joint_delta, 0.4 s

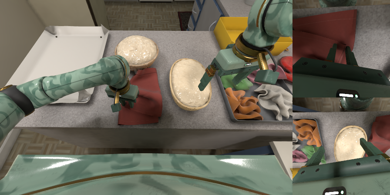R joints 103 60 -93 131 131 -110 95, 355 -233 180, 0 0 -100, -21 98 0, 110. L joints 57 29 -73 115 102 -120 104, 361 81 19, -3 -7 -100, 26 96 -7, 28. Torso joints 380. Base. Head 0 60. Camera 119 0 499, 50 0 -87, 0 -100 0

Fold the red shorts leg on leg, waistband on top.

R502500500500502499501500 L490508516502503494490485
